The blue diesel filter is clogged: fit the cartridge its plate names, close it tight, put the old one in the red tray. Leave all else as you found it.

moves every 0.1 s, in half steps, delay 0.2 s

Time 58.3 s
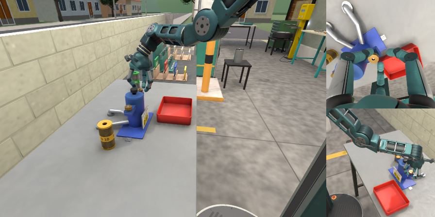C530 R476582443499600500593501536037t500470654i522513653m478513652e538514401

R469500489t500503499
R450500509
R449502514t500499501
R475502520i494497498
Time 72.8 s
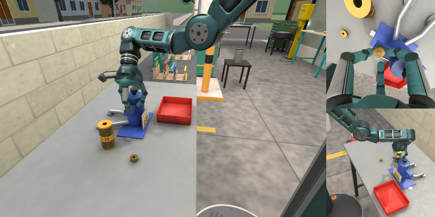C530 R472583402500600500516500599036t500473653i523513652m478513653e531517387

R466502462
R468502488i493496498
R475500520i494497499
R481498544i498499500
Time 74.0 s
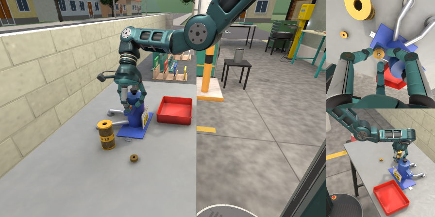C530 R471583402500600500516500599035t500473653i522513652m478513652e531517387

R463504461t500500501
R467502486i494496498
R475498520i495497499
R483496545i499499500
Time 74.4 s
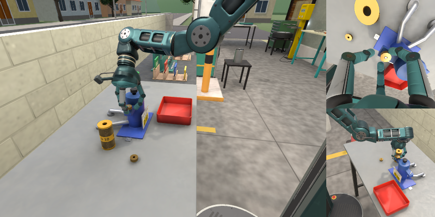C530 R468583396500600500516500599037t500475652i525515653m478513652e530517384

R486496553
R504500537m506497499
R529502512
R548502492m501499500
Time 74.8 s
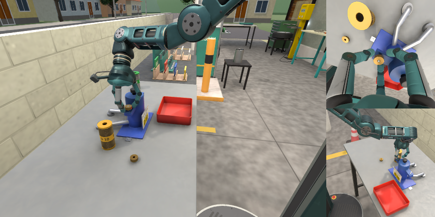C530 R465583402500600500515500599036t500475653i521512652m475514653e523510389

R555500484t500503498
R533500478t500505498
R496500468
R471502463
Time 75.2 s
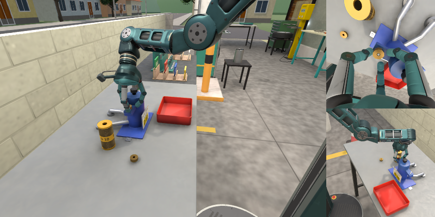C530 R471583402500600500515500599035t500473653i522512652m478513652e531517387

R464502458
R476502468t500499500i493496498
R491500484i495497498
Ri499499499
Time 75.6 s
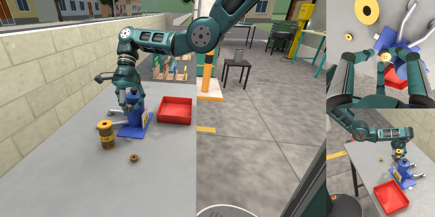C530 R468583396500600500516500599037t500475652i525515653m478513652e530517384

Ri501500500
hold
R498500501
R492500507
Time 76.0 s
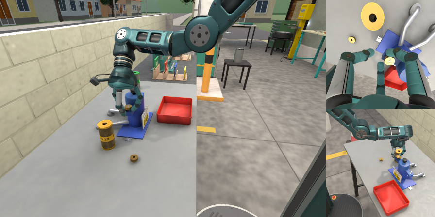C530 R467583394500600500515500599034t500474652i521512652m478513652e529517383

R486500524
R483498541
R482498551
R492500545
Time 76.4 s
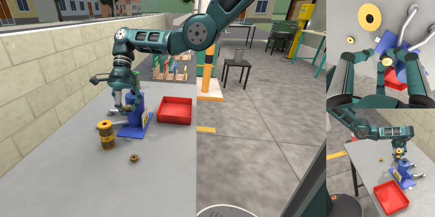C530 R466583396500600500515500599035t500474652i522513652m477513653e527515385

R517502523m505497498
R541502501m502499499
R555500488t500502500
R544500481t500505499
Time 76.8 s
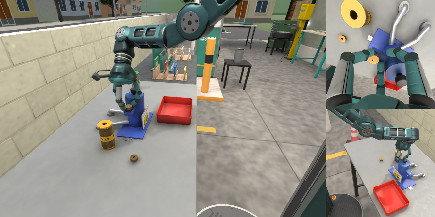C530 R465583404499600500515500599036t500473652i522513652m477513652e525511390

R512500471t500505499
R479500466t500501500
R464502458
R464502472i494496498
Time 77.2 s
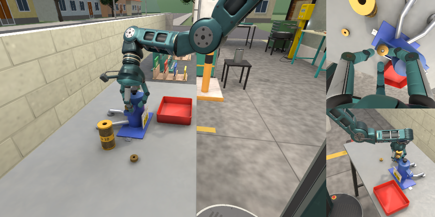C530 R473583400499600500516500599037t500475652i525514653m478513652e532518386

R471500502i493496499
R480498534i497499500
R482498551i500500501
R493498547i501501500m504498499
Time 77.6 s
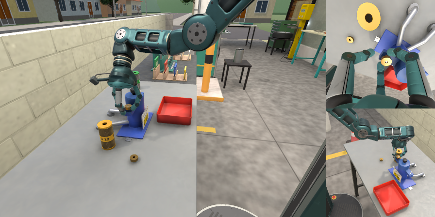C530 R466583396501600500515500599035t500475652i522513652m477513652e527515385

R518500525m505497499
R541502501m502499500
R555500488
R544500481
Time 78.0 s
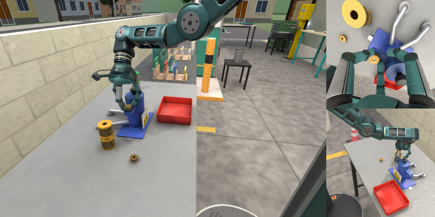C530 R465583404499600500515501599036t500473653i522513652m477513652e525511389

R511500474t500504498m499500500
R479500466t500501499
R465502460
R464502472t500499501i494496499
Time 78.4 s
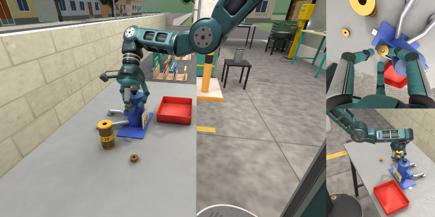C530 R473582400499600500516500599037t500474652i525515653m478513652e532518386

R471500502i493496498
R480498534i497499499
R483498552i500500499
R494498548i501501501m505497499
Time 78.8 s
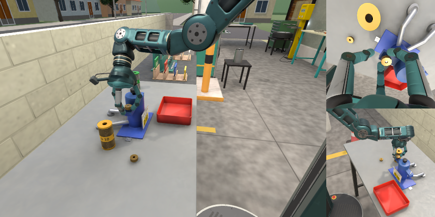C530 R466583396501600500515500599036t500474653i522513653m476514653e527515385

R518500525i501501501
R540504499
R554502487t500502499m501500500
R544500481t500505499
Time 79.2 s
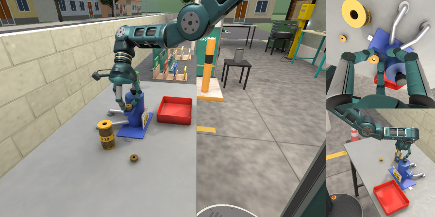C530 R465582404499600499515501599036t500472653i522513653m478513653e525511389

R511498474t500505499m499500500
R480500467t500501500
R465502460i497498498
R464502472i494496498
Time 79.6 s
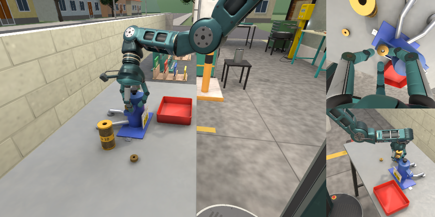C530 R473582400499600500516500599037t500475653i525515654m478513652e532518386

R471500502i493496498
R480498534i497499499
R483498552i500500499
R493498547i501501500m504497499
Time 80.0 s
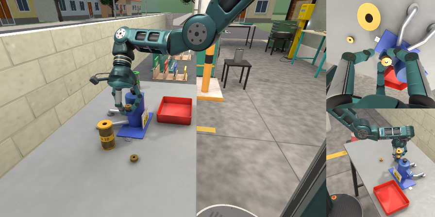C530 R466583396501600500515500599035t500475653i522513652m477514653e527515385

R518500525m505497499
R541504501
R555502488m501500500
R544500481
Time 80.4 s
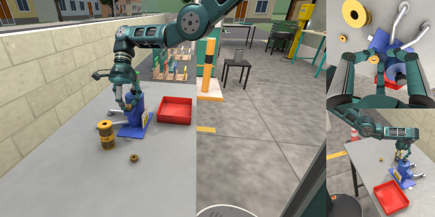C530 R465582404499600499515501599036t500473653i522513652m477513653e525511389

R513498473t500505498
R479500466t500501499
R465502460
R468502462i494496499
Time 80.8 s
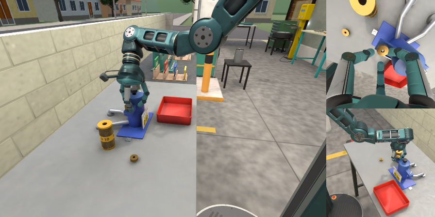C530 R473582400499600500516500599037t500474653i525515653m478513653e533518386

R485500476i493496499
Ri497498499
Ri500500499
Ri501501500
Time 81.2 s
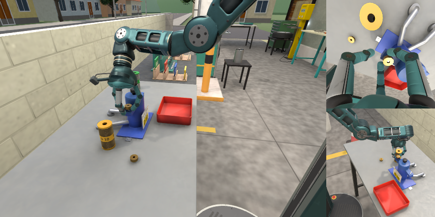C530 R467583394500600500515500599034t500475652i522513653m478513653e529517383

hold
R497502499
R495502498
hold
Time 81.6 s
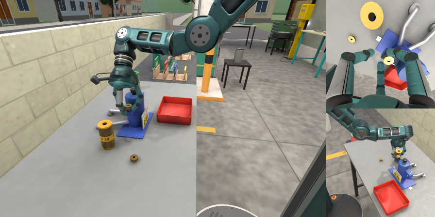C530 R468582395500600500515500599034t500475652i522513652m478513653e529517383

hold
hold
R492500518
R483500536
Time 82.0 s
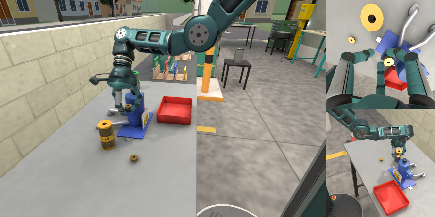C530 R467583394500600500515500599034t500475652i522513652m478513653e529516384

R480500547
R483500548
R504500532
R531500511m503498499
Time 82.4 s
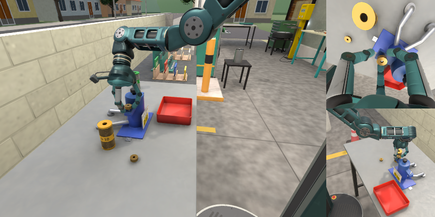C530 R465583400500600500516500599038t500475652i522513652m473516654e525512388

R549500494m501500499
R554500487
R527500479t500505499
R494502467
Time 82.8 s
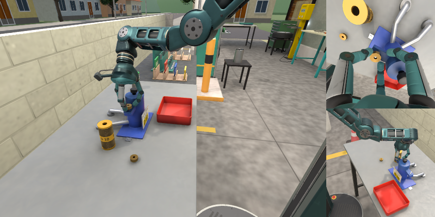C530 R468583403500600500515501599037t500470653i522513652m478513652e529514388

R468502462
R464504463t500499500
R468502488t500499500i495497498
R477498521i497498499
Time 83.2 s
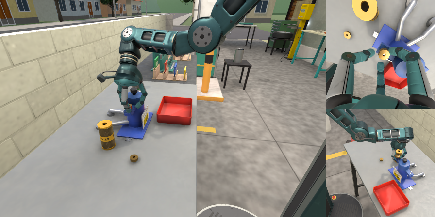C530 R470582398499600500516500599038t500475652i526515653m478513652e531517385

R482496546i499500500
R485498551
R505500534m506497499
R531502511
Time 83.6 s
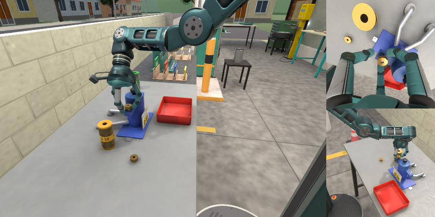C530 R465583400500600500515500599038t500474652i522513652m473516653e525511388

R548500492m501499500
R553500485t500503500
R529500478t500506499
R495500469
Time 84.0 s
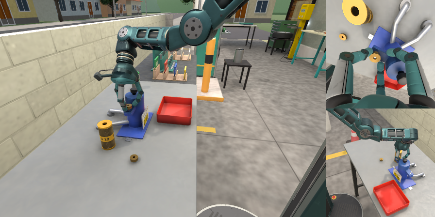C530 R468583403500600500515501599038t500469653i522513652m478512652e528514388

R469502464t500501500
R464504463
R468502488t500499500i494497498
R476498520
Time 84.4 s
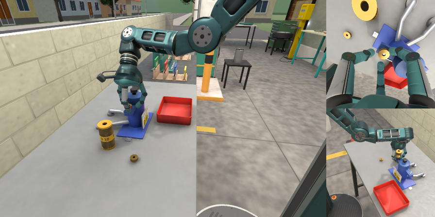C530 R470582398499600500516500599038t500475652i527515654m478513652e531517385

R482496546i499500500
R486498553
R504500537m506496498
R527502508500502500500
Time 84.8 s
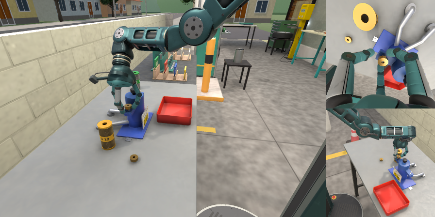C530 R465583399500600500515500599038t500474652i521512652m473516654e525511388

R527500483502516499500m501500500
R517500473501528497500t500503499
R507500480500522500500t500504499
Rt500501500
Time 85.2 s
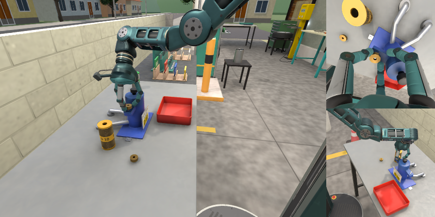C530 R466583403499600500517501599037t500471653i522513652m478513652e528514388

hold
Rt500502500i498499500m502499500
Rt500505500i496497500m504498500
Rm504498500
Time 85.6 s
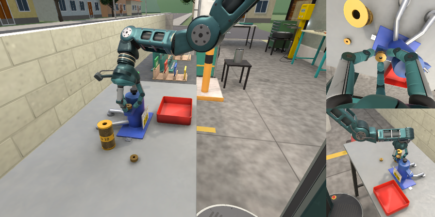C530 R468583400500600500529500596035t500474652i522513652m478513652e531517386

R502498499t500505500i496497500m504497500
Rt500505500i495497500m504497500
Rt500501500i499500500m505497500
Rt500503499i496498498m504498498
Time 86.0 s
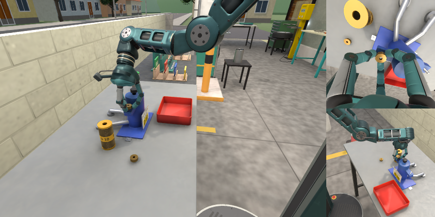C530 R468583400500600500529500596026t500479653i518511653m481511653e531517386

Rt500508496i490494494m510494494
R500500500500496500500t500510495i488493493m512493493
R500500500500470500500
R500498500500446500500i489494495
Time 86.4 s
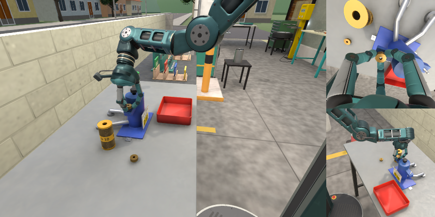C530 R468583400500600500529500596023t500480653i517510652m483510653e531517386

R500494500500454500500
R500490500t500510496i487493494m513492493
R500492500t500511495i486492493
R500494500
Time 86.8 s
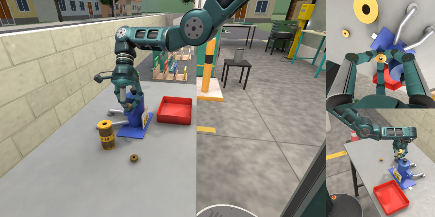C530 R468582400500600500503500600022t500481652i517510652m483510652e526513387

Ri487492493
Rm514492492
hold
hold
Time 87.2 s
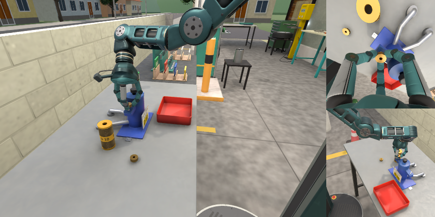C530 R468581400500600500501500600022t500481652i516510652m483510652e526513387

Ri486492492m515491492
hold
R502498499
hold
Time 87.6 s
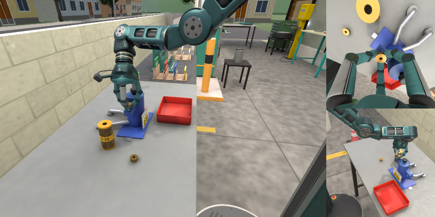C530 R468581400500600500501500600022t500481652i517510652m483510652e526512388

R502498499
hold
hold
R502484499500502500500
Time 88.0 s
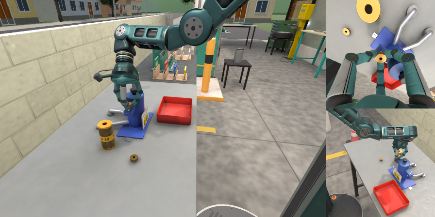C530 R468581400500600500501500600022t500481652i516509652m483510652e526513387

R501470493500504500500t500512495
R501474463500514500500i485491493m515491492
R499492430500524500500m515491492
R498514408500530500500t500512494i485491492m516490491
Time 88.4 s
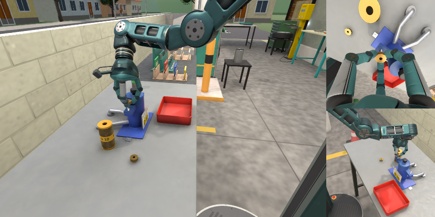C530 R468577399500600500504500600022t500481652i516509652m483510652e527514387

R497532402500532500500
R497546402500534500500
R496552404500534500500
R495554407498534501500
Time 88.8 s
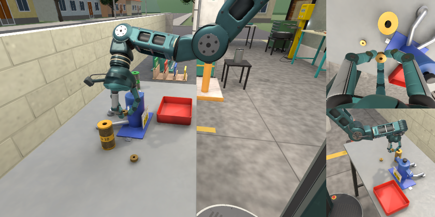C530 R468581380500600500525500597021t500481652i516509652m483510652e533521377

R496556409498534501500
R498562412498534501500
R497566415501534502500
R497568422501532502500
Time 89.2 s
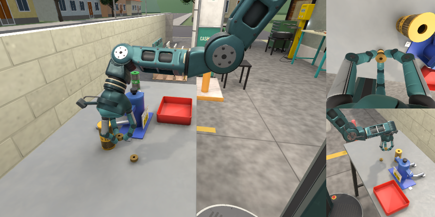C530 R467592361501600500548500588021t500481652i516509652m483510652e539526367

R499568430501530502500
R499562451498526501500
R499552469498520501500
R498538488499512503500
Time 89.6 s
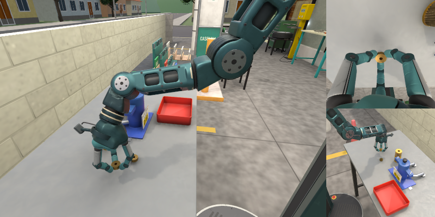C530 R466606346501600500566499575021t500481652i516509652m483510652e540527360

R500526496t500509496i488493494m512493494
R500514500t500503499i496498498m504497498
R500506500500500500500t500499500i501500500m499500500
Rt500499500i501501500
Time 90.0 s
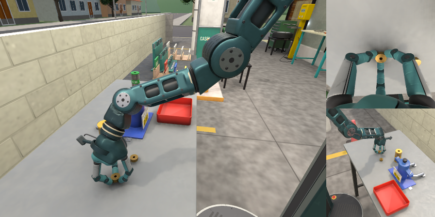C530 R466614343500600500572500570022t500481652i517510652m483510652e538526358

Rt500498500i502501500m499501500
Rt500498500i502501500m498501500
Rt500494500i506503500m495503500
Rt500492500i507504500m493504500
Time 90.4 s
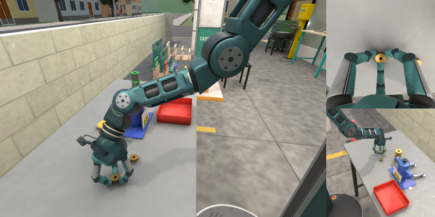C530 R466614343500600500572500570026t500479652i518510652m482511652e537525358

Rt500492500i508504500m493504500
Rt500494500i506504500m494504500
Rt500496500i504503501m495503501
Rt500501500i499500500m501500500
